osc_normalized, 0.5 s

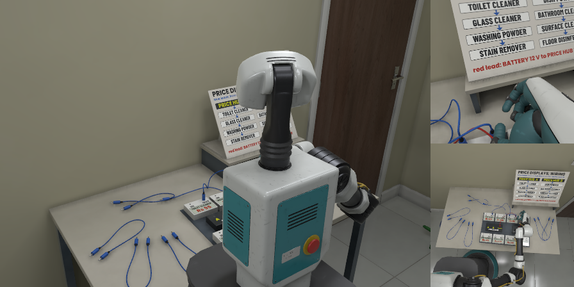R 559 -444 116, 41 53 -74, 85 -52 10, 9, tips 18 30 106, 18 65 108, 6 44 74, -10 40 66, -22 39 60. Base. Camera -557 527 899, 75 -51 -42, -56 -83 2

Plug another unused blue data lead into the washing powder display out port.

[-0.006, 0.078, 0.309, -0.014, 0.011, 0.011, 0.80, 0.000, 0.000, 0.000, 0.000, 0.000, 0.000, 0.000, 0.000, 0.000, 0.000, 0.000, 0.000, 0.000, 0.000, 0.000, 0.000, 0.000, 0.000]
